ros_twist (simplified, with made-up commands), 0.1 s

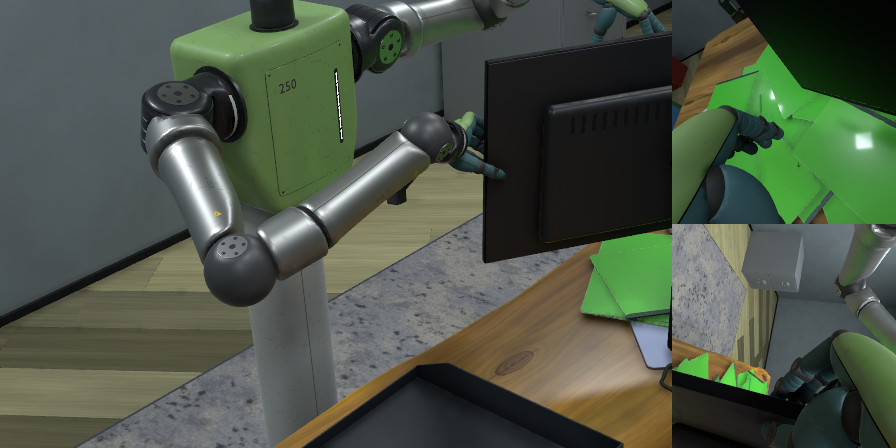R 397 111 356, 39 68 -62, -83 56 9, 9, tips 15 30 125, 21 55 125, 3 55 126, -13 55 122, -28 54 109. L 415 485 427, 0 0 -100, -91 -41 0, 96, tips 15 12 123, 21 -106 124, 4 -106 125, -13 -107 122, -28 -104 102. Camera 1283 -1145 1079, -62 63 -46, 74 67 -8

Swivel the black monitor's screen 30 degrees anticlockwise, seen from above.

right_twist: {linear: {x: 0.051, y: -0.062, z: 0.002}, angular: {x: -0.02, y: 0.01, z: 0.21}}
right_gripper: {position: 0.000}
right_thumb: {thumb_x: 0.000, thumb_y: 0.000, thumb_z: 0.000}
right_index: {index_x: 0.000, index_y: 0.000, index_z: 0.000}
right_middle: {middle_x: 0.000, middle_y: 0.000, middle_z: 0.000}
right_ring: {ring_x: 0.000, ring_y: 0.000, ring_z: 0.000}
right_little: {little_x: 0.000, little_y: 0.000, little_z: 0.000}
left_twist: {linear: {x: 0.000, y: 0.000, z: 0.000}, angular: {x: 0.00, y: 0.00, z: 0.00}}
left_gripper: {position: 0.096}
left_thumb: {thumb_x: 0.000, thumb_y: 0.000, thumb_z: 0.000}
left_index: {index_x: 0.000, index_y: 0.000, index_z: 0.000}
left_middle: {middle_x: 0.000, middle_y: 0.000, middle_z: 0.000}
left_ring: {ring_x: 0.000, ring_y: 0.000, ring_z: 0.000}
left_little: {little_x: 0.000, little_y: 0.000, little_z: 0.000}
